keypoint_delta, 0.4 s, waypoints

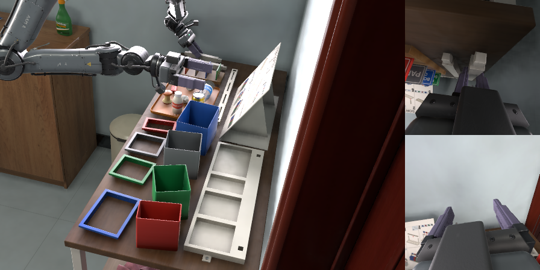R 59 602 1103, 97 4 -22, -22 0 -97, 94. L 68 984 2030, 68 71 -20, 29 -1 96, 21. Base. Camera 1797, 5 59 80, 100 -9 0

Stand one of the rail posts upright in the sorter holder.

R500500500 L502469499494501477506500517 B500500500
